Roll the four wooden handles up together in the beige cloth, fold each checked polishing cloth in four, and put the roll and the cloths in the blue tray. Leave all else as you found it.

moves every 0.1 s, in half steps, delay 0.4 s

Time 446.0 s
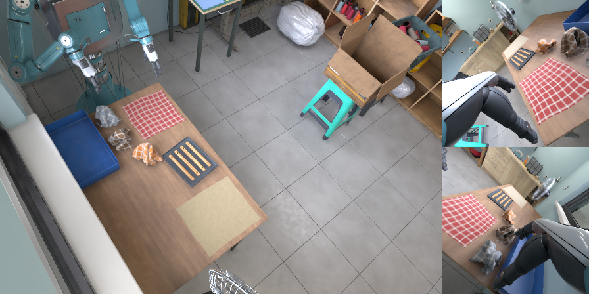C560 R383813504500600500564500423096t515488623i521606624m504606625e308802502 L449823546500600500436500577096t515512623i521394624m504394625e421819621

hold
B501502500
B502507500
B503515500
B505523500
B507529500
B509536500
B511542500
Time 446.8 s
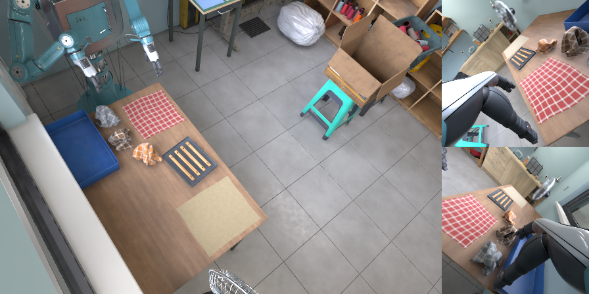C560 R386813505500600500564500423096t515488623i521606624m504606625e311802503 L451823547500600500436500577096t515512623i521394624m504394625e424819622

B512547500
B513552500
B514557500
B515561501
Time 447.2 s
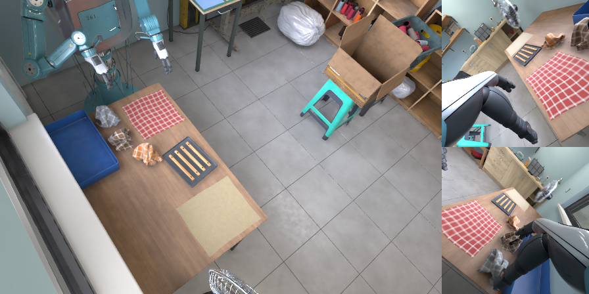C560 R400813512500600500564500423096t515488623i521606624m504606625e325802510 L465823554500600500436500577096t515512623i521394624m504394625e439819629

B516564501
B516566500
B517567500
B517567500
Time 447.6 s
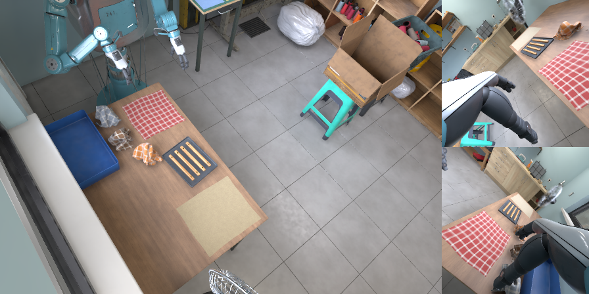C560 R423813524500600500564500423096t515488623i521606624m504606625e349802521 L489823566500600500436500577096t515512623i521394624m504394625e462819640

B517567500
B517567500
B516565500
B515562500
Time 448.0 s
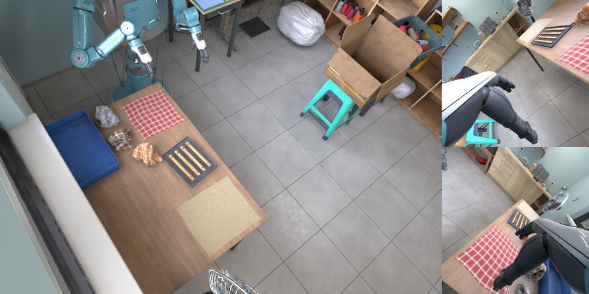C560 R451813537500600500564500423096t515488623i521606624m504606625e376802535 L517823579500600500436500577096t515512623i521394624m504394625e489819654

B515559501
B514555501
B512551500
B511546500
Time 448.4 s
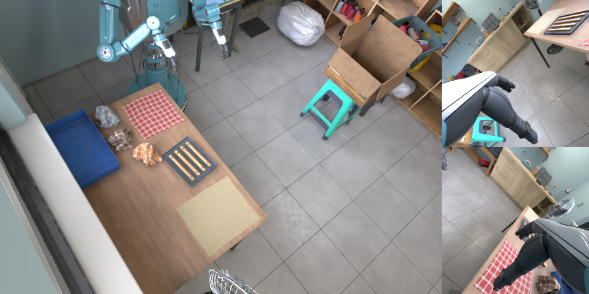C560 R478813550500600500564500423096t515488623i521606624m504606625e403802548 L544823593500600500436500577096t515512623i521394624m504394625e516819667

B510539500
B508533500
B507526500
B505520500
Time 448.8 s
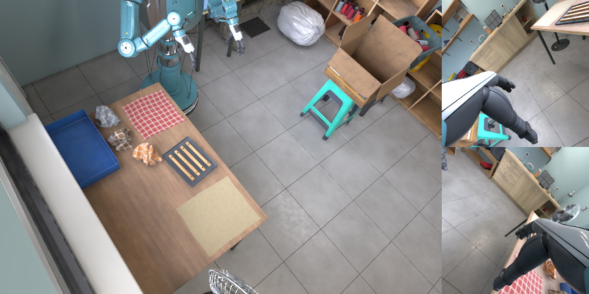C560 R500812561500600500564500423096t515488623i521606624m504606625e425802558 L565823603500600500436500577096t515512623i521394624m504394625e537819677

B503512500
B501505500
B503501500
B507501500
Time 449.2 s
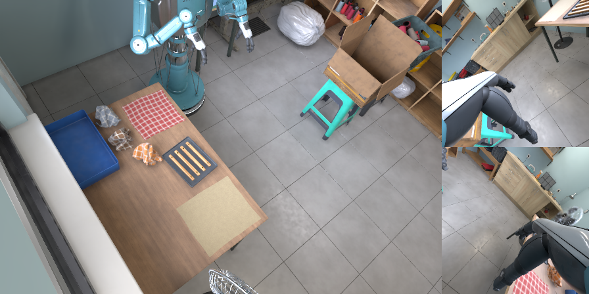C560 R511812566500600500564500423096t515488623i521606624m504606625e436802564 L576823609500600500436500577096t515512623i521394624m504394625e549819683

B512502500
B517504500
B523505500
B528506500
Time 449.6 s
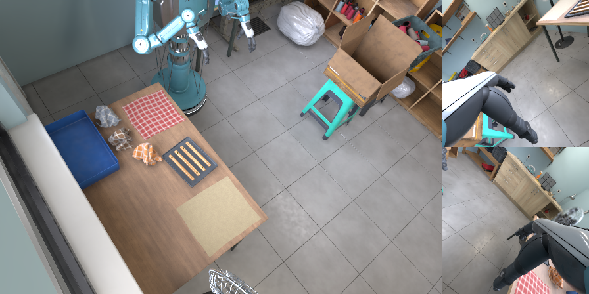C560 R513812566500600500564500423096t515488623i521606624m504606625e438802563 L578823608500600500436500577096t515512623i521394624m504394625e551819682

B532506500
B536507500
B541508500
B545509500
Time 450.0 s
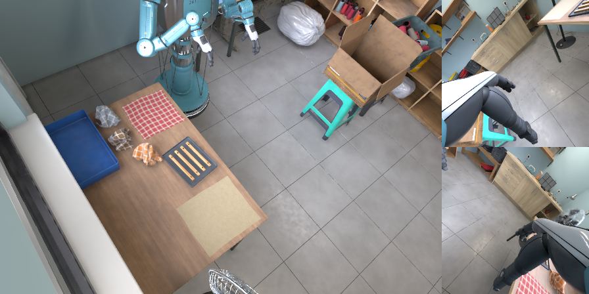C560 R521812560500600500564500423096t515488623i521606624m504606625e446802557 L586823602500600500436500577096t515512623i521394624m504394625e559819676

B549509500
B553510500
B556511500
B559511499
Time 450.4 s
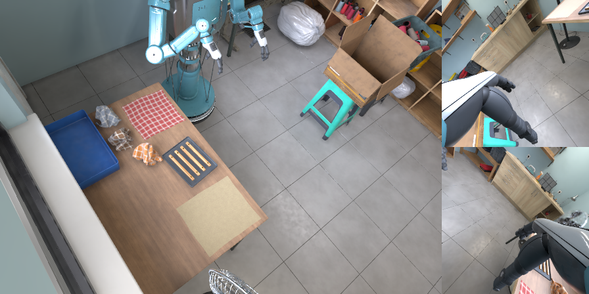C560 R535812549500600500564500423096t515488623i521606624m504606625e460802546 L600823591500600500436500577096t515512623i521394624m504394625e573819665

B562512499
B564513500
B566513500
B568513500
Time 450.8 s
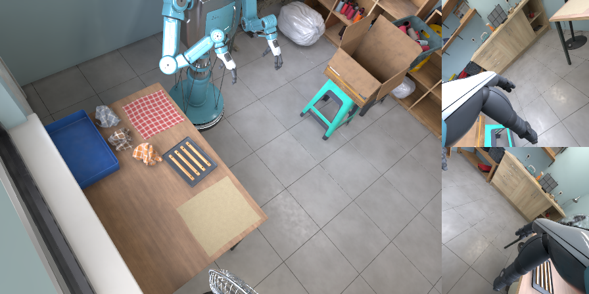C560 R554812533500600500564500423096t515488623i521606624m504606625e479802530 L620823575500600500436500577096t515512623i521394624m504394625e592819649

B570513500
B571513500
B571513500
B571514500
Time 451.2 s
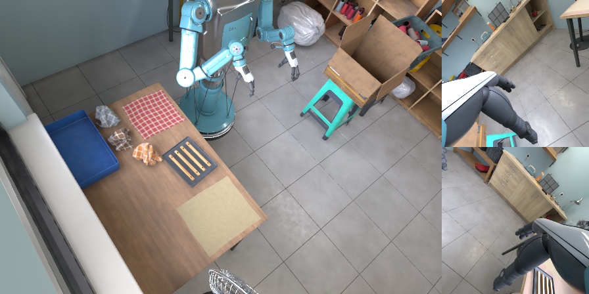C560 R577812514500600500564500423096t515488623i521606624m504606625e502802511 L643823556500600500436500577096t515512623i521394624m504394625e615819630

B571514500
B571514500
B570513500
B569513499
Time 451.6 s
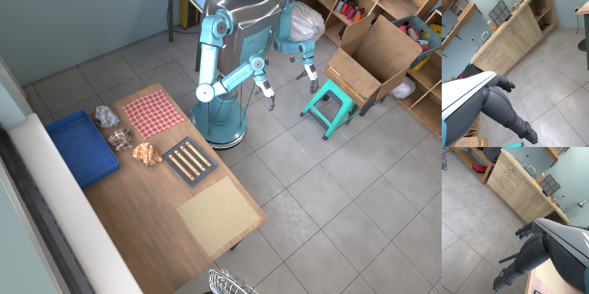C560 R602813493500600500564500423096t515488623i521606624m504606625e527802490 L668823535500600500436500577096t515512623i521394624m504394625e640819609

B567513499
B565513500
B563512500
B560511500
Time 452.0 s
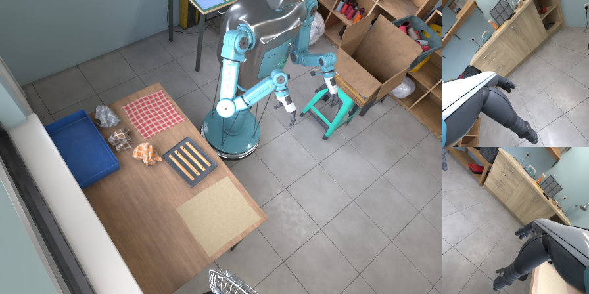C560 R627813473500600500564500423096t515488623i521606624m504606625e552802470 L692823515500600500436500577096t515512623i521394624m504394625e665819589

B557511500
B554510500
B550510500
B546509500
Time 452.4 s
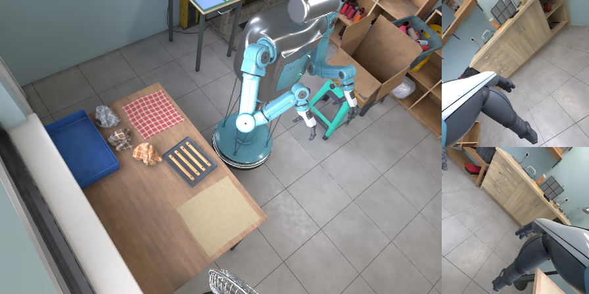C560 R649813455500600500564500423096t515488623i521606624m504606625e574802452 L715823497500600500436500577096t515512623i521394624m504394625e687819571

B543508500
B538507500
B533506500
B529506500
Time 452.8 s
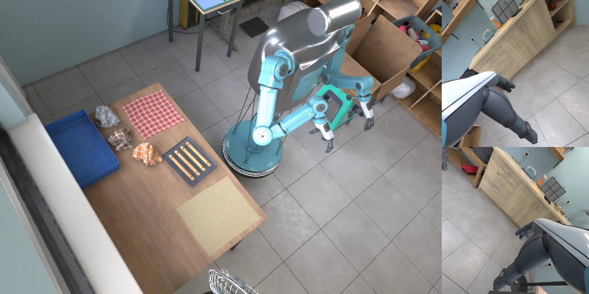C560 R667813440500600500564500423096t515488623i521606624m504606625e592802438 L733823482500600500436500577096t515512623i521394624m504394625e705819556

B524505500
B519504500
B514502500
B509501500
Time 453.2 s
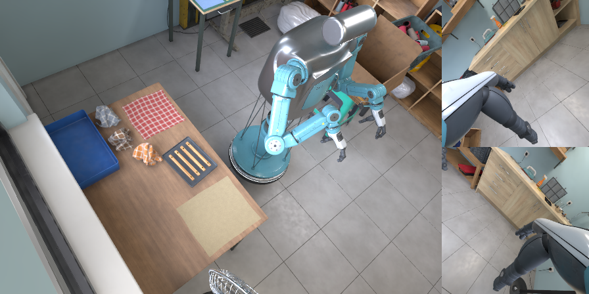C560 R680813429500600500564500423096t515488623i521606624m504606625e604802428 L746823471500600500436500577096t515512623i521394624m504394625e717819546

hold
B501501497
B503500491
B506500484
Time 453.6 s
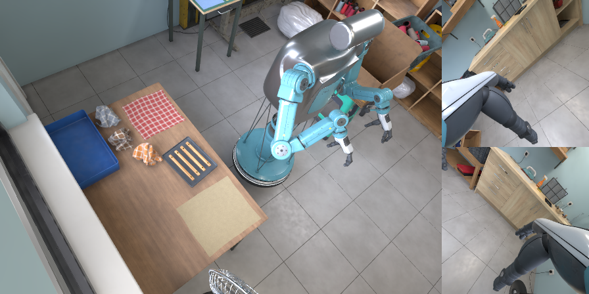C560 R684813426500600500564500423096t515488623i521606624m504606625e609802423 L750823468500600500436500577096t515512623i521394624m504394625e722819542

B508500478
B510500472
B513500465
B515499459
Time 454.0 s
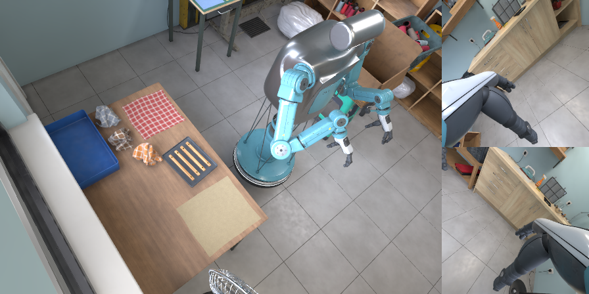C560 R682812424500600500562500421096t515488623i521606624m504606625e607802423 L749823464500600500438500578096t515512623i521394624m504394625e724819539

B517499454
B519499449
B520499443
B522499438
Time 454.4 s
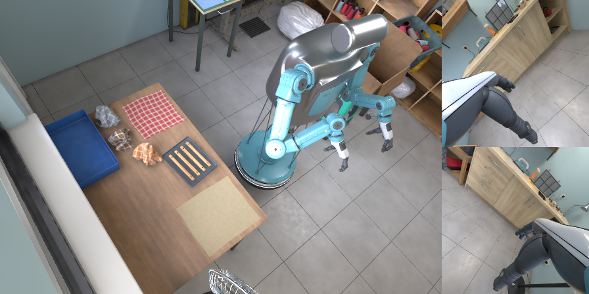C560 R675812417500600500553500415096t515488623i521606624m504606625e601802424 L746823450500600500447500585096t515512623i521394624m504394625e728819527

B523499434
B525498431
B526498427
B527498424
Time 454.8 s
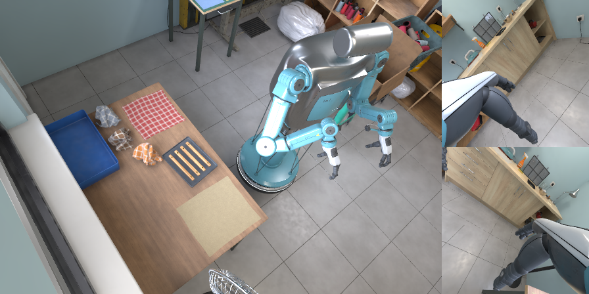C560 R662812407500600500538500408096t515488623i521606624m504606625e589802427 L737823428500600500462500592096t515512623i521394624m504394625e733819506

B528498422
B529498420
B529498418
B529498417
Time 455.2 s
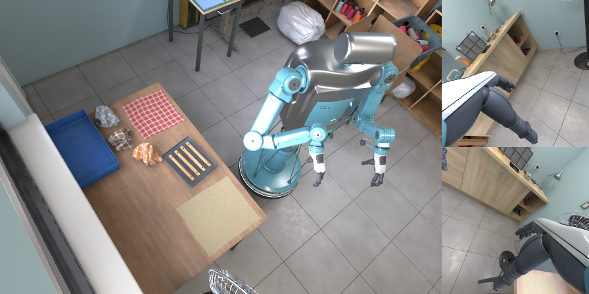C560 R642813398500600500516500401096t515488623i521606624m504606625e576802434 L720823401500600500484500599096t515512623i521394624m504394625e734819479

B529498417
B529498418
B529498419
B529498420
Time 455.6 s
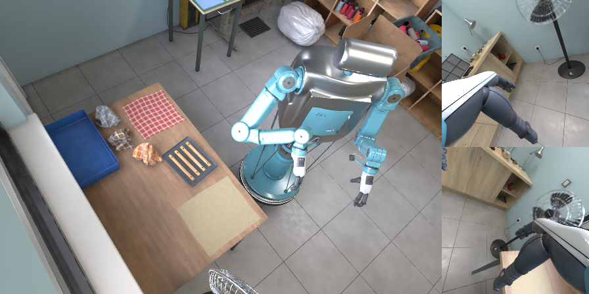C560 R618813393500600500491500400096t515488623i521606624m504606625e563802445 L694823377500600500509500600096t515512623i521394624m504394625e727819449

B528498421
B527498423
B526498427
B525498430
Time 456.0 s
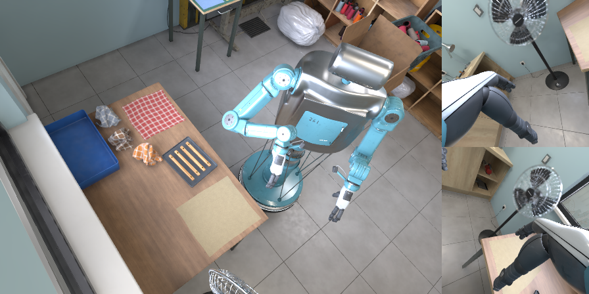C560 R594812395500600500466500406096t515488623i521606624m504606625e553802458 L663823360500600500534500594096t515512623i521394624m504394625e713819421

B524498434
B522499438
B521499442
B519499447
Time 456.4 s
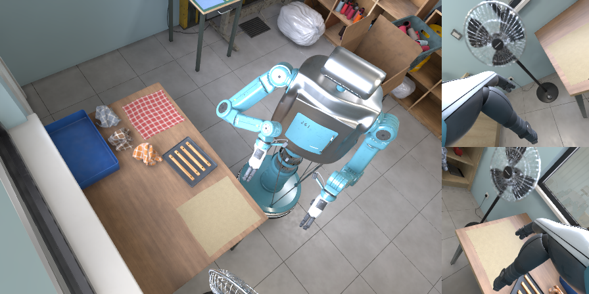C560 R572813402500600500446500416096t515488623i521606624m504606625e547802472 L632823352500600500554500584096t515512623i521394624m504394625e695819400

B517499453
B514500459
B512500465
B511500471
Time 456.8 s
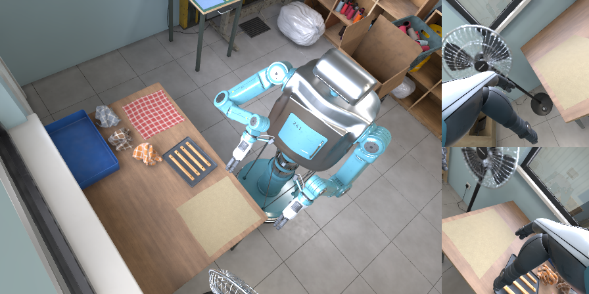C560 R557813410500600500432500427096t515488623i521606624m504606625e545802484 L607823350500600500568500573096t515512623i521394624m504394625e677819386

B509500477
B506500483
B503500490
hold
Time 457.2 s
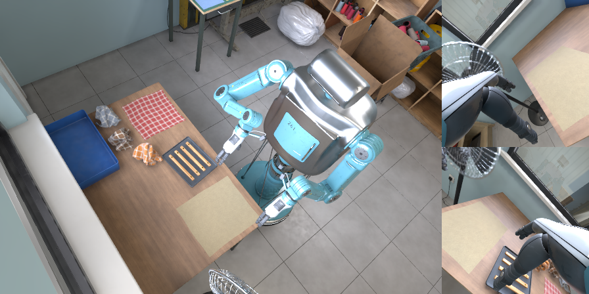C560 R548812417500600500424500435096t515488623i521606624m504606625e545802492 L591823352500600500576500565096t515512623i521394624m504394625e665819380

hold
hold
hold
R500502500 L500502500
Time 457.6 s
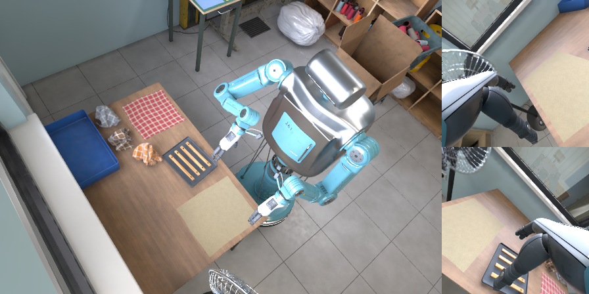C560 R546813419500600500422500438096t515488623i521606624m504606625e545802494 L586823353500600500578500562096t515512623i521394624m504394625e661819378

R500510500e507518497 L500510500e498510503
R500524500e514540492 L500524500e497524505
R498538499e515556491 L500538500e497540505
R498548499e516564493 L498548499e499546506
R500554500e518564497 L500556500e500548507
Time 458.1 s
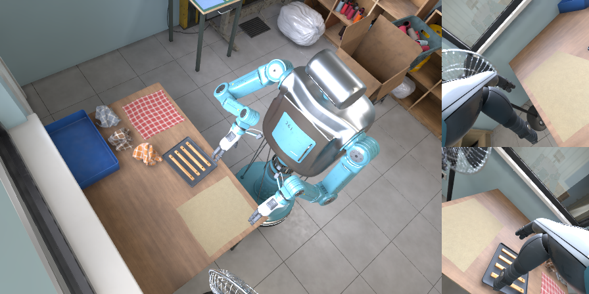C560 R546813419500600500422500438096t515488623i521606624m504606625e546803494 L586824352500600500578500562096t515512623i521394624m504394625e661820378

R500552500e515560495 L500552500501500498500e501546506
R500544500500500500500e510556492 L500544500e496544502
R500540500e506552490 L498540499e494544501
R500542500e500548493 L500542500e498544503
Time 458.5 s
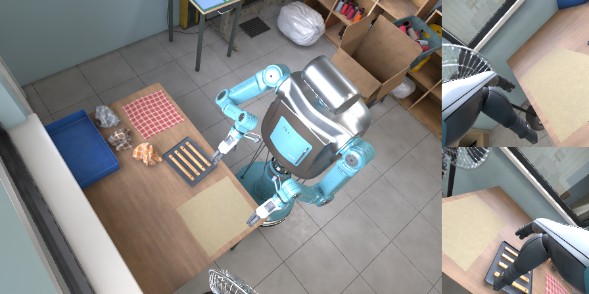C560 R546824419500600500422500438096t515488623i521606624m504606625e550816493 L586834352500600500578500562096t515512623i521394624m504394625e661830380

R498546499501500498500e496546495 L500540500e498544503
R497548498502500497500e494544494 L500538500e496544502
R497550498502500497500e494546494 L500538500e495544504
R499546497504500498500e494546491 L500534500e493544503
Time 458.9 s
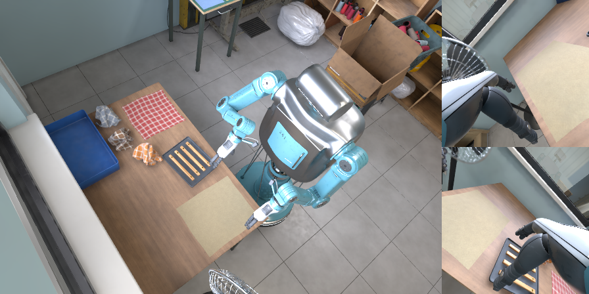C560 R546833419500600500422500438096t515488623i521606624m504606625e551827492 L586844352501600501578499562096t515512623i521394624m504394625e661839380

R498534499e492542486 L500524500499500502500e487542502
R498516499e495524490 Le489524503
R500504500e497506498
hold
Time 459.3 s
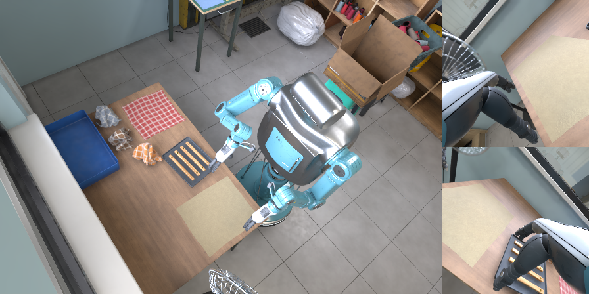C560 R545844418502600502422503438096t515488623i521606624m504606625e550837490 L586852353501600501578499562096t515512623i521394624m504394625e660849381

hold
hold
R477504514t500502501i500498501m500498500
R456504529500498500500t500507501i500493501m500492500
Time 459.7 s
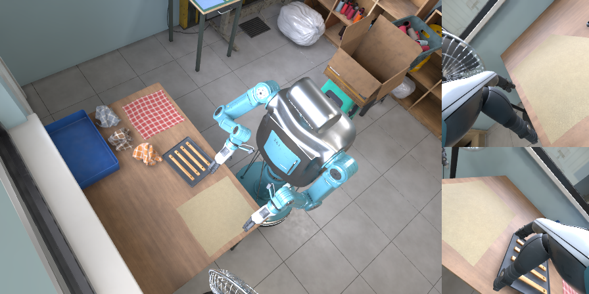C560 R545845418502600502422503438096t515488623i521606624m504606625e549840489 L586853352500600500578500562096t515512623i521394624m504394625e658852381

R446504542498494499500t500511501i500489501m500488500
R445504546497494501500t500512500i500487500m500488500
R443508547499494502500t500511500i500490500m500489500
R438512546499494502500t500509501i500495501m500497500
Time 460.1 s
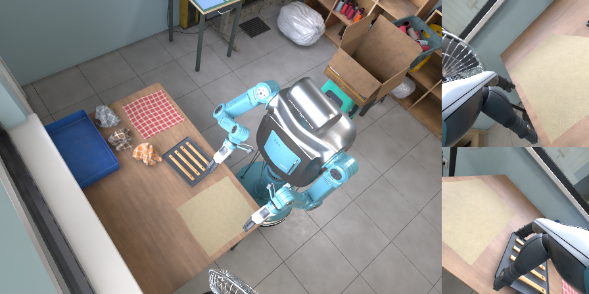C560 R541846421502600503422504437096t515491624i521602625m504603625e548839494 L586853352500600500578500562096t515512623i521394624m504394625e658852381

R439516545499494502500t500503500i500499500m500499500
R444520541498494503500t500505500i500498500m500498500
R451524533498494503500t500515499i500491499m500494499
R460526527499494502500t500499500i500499500m500497500
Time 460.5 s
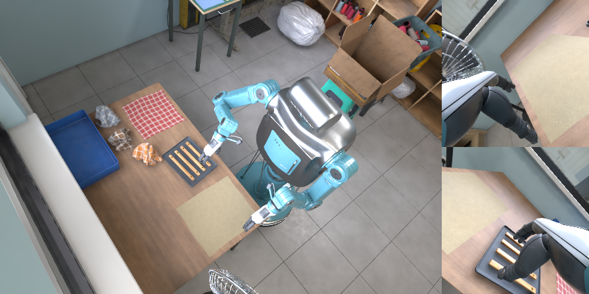C560 R527848432502600501426502433068t515506625i521589626m504590625e547832512 L586853352500600500578500562096t515512623i521394624m504394625e658852381

R468536520
R474546515500498500500i500504500
R482550510
R489548507499498502500
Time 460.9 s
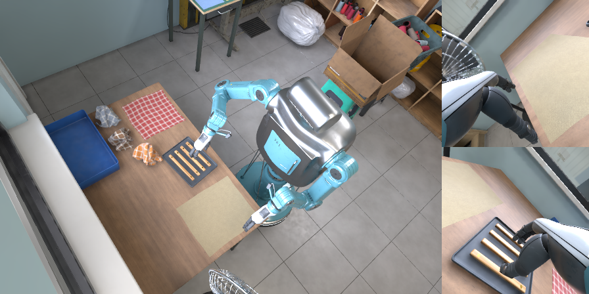C560 R518852439501600500428501430055t515514624i521583625m504586625e549826524 L586853352500600500578500562096t515512623i521394624m504394625e658852381

R495530504
R499510502
hold
hold
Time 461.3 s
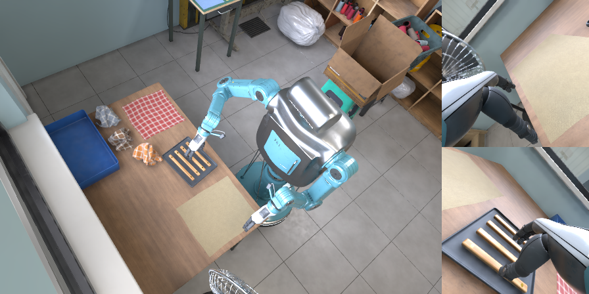C560 R513862441500600500430501429066t515506625i521587626m504587625e552827527 L586853352500600500578500562096t515512623i521394624m504394625e658852381

hold
R500504500
R498510499
R498512499
R500512500
R500512500
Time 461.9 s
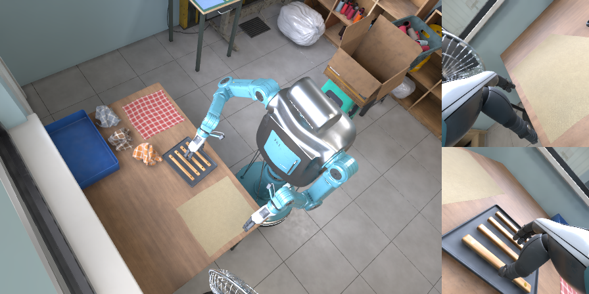C560 R513864441500600500430500429066t515506625i521587625m504587625e553827527 L586853352500600500578500562096t515512623i521394624m504394625e658852381

R500512500
R500512500
R500512500
R500512500
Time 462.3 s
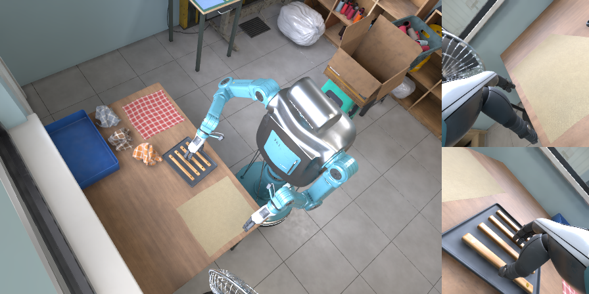C560 R513866441500600500430500429066t515506625i521587625m504587625e554828527 L586853352500600500578500562096t515512623i521394624m504394625e658852381

R500500500m500501500
hold
hold
hold
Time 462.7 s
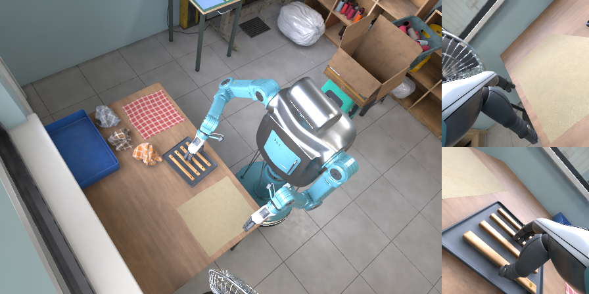C560 R513868441500600500430500429065t515506625i521587625m504586625e555828527 L586853352500600500578500562096t515512623i521394624m504394625e658852381

hold
hold
hold
R502502501
R502504501
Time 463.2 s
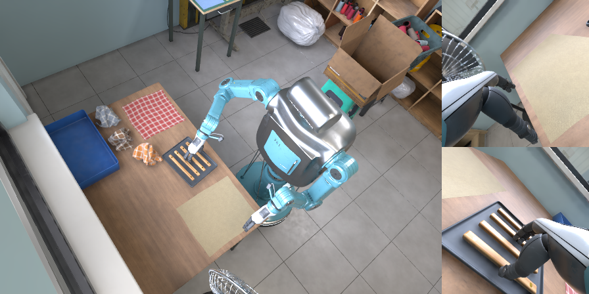C560 R513868441500600500430500429066t515506625i521587625m504587625e554828527 L586853352500600500578500562096t515512623i521394624m504394625e658852381

R502506501
R502508501
R502508501
R500508500
R500510500
R500500500500500500500m500502501
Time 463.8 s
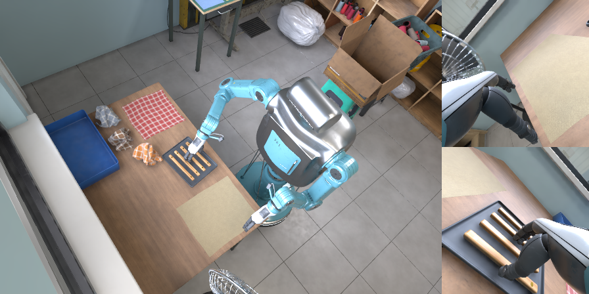C560 R513869441500600500430500429066t515506625i521587625m504587625e555828527 L586853352500600500578500562096t515512623i521394624m504394625e658852381

Rm500503501
hold
hold
hold
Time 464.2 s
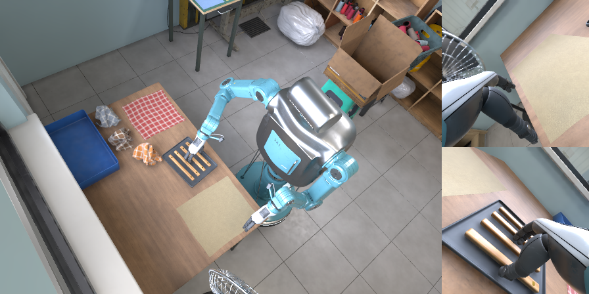C560 R513870442499600500430499429066t515506625i521587625m504586625e556829527 L586853353500600500578500562096t515512623i521394624m504394625e658852381

hold
R498500499501500498500t500502500i500498500m500498500
Rt500505500i500495500m500495500
R500504500
Rt500504500i500495500m500495500
R500504500t500504500i500495500m500495500
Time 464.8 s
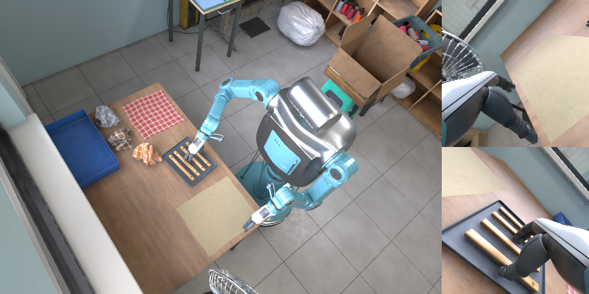C560 R513869441500600500430500429066t515506625i521587625m504587626e555828527 L586853352500600500578500562096t515512623i521394624m504394625e658852381

Rt500504500
R500504500t500504500
Rt500504500i500497500m500498500
R500504500t500510499i500493499m500496499
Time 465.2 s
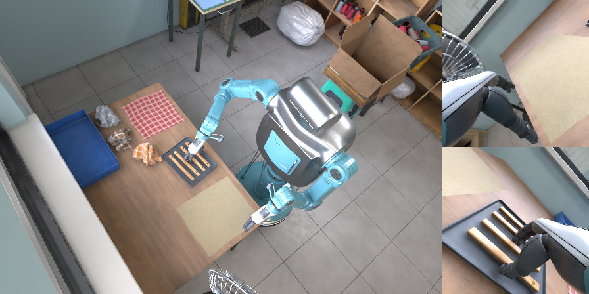C560 R513870441500600500430500429056t515510625i521581625m504582626e555829527 L586853352500600500578500562096t515512623i521394624m504394625e658852381

Rt500501500i500501500m500499500
R502506501i500503500
R502506501m500501500
R500500500t500496500i500503500
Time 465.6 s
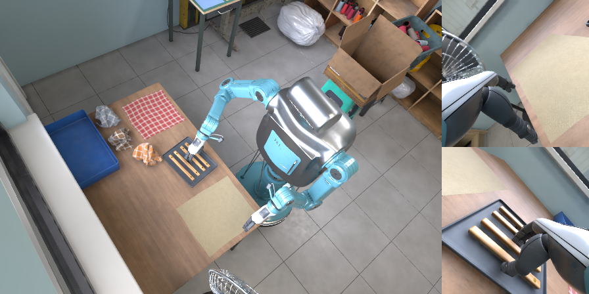C560 R513870441500600500430500429048t515515625i521577625m504579626e555829527 L586853352500600500578500562096t515512623i521394624m504394625e658852381

Rt500495500
hold
Rt500499500
Rt500501500
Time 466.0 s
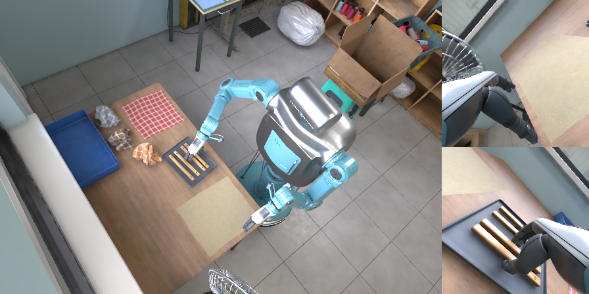C560 R513870441500600500430500429044t515518624i521578625m504578625e555829527 L586853352500600500578500562096t515512623i521394624m504394625e658852381

Ri500499500
Rt500504500i500497500m500497500
R502500501t500505500i500495500m500495500
Ri500495500
Rt500504500i500495500m500495500
Rt500504500i500495500m500495500
Ri500496500m500495500
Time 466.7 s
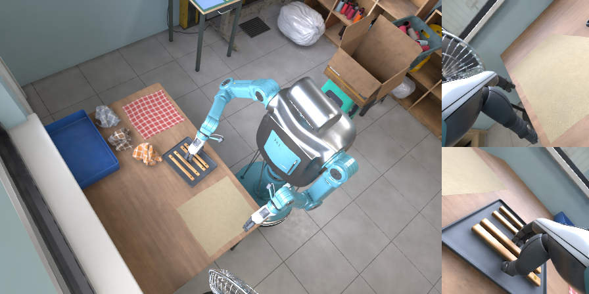C560 R513870441500600500430500429045t515517624i521577625m504577625e555829527 L586853352500600500578500562096t515512623i521394624m504394625e658852381

Rt500504500i500495500m500495500
Rt500504500i500495500m500495500
Rt500504500i500495500m500495500
Rt499499500i500497500m500501500
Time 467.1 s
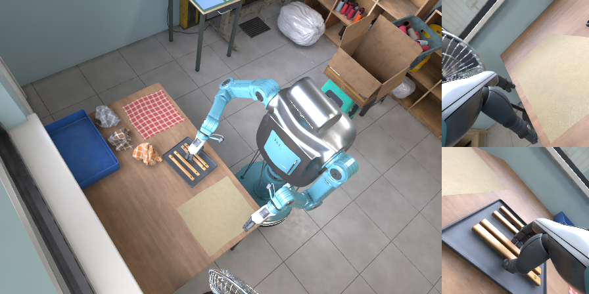C560 R513870441500600500430500429035t516521624i521571625m504571625e555829527 L586853352500600500578500562096t515512623i521394624m504394625e658852381

Rt500505499i500498499m500499499
Rt500511497i500495498m500497498
Rt501517496i500491497m500494498
hold
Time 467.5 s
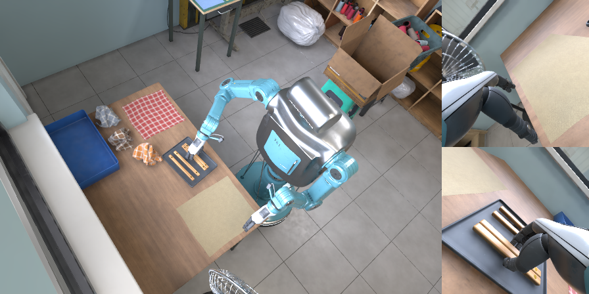C560 R513870441500600500430500429030t515523625i521567626m504568625e555829527 L586853352500600500578500562096t515512623i521394624m504394625e658852381

Ri499490498
hold
R500498500t502520494i499487496m500492497
R500492500t502525492i500484495m500491497
R498488499t502526492i500483495m501490497
R500490500
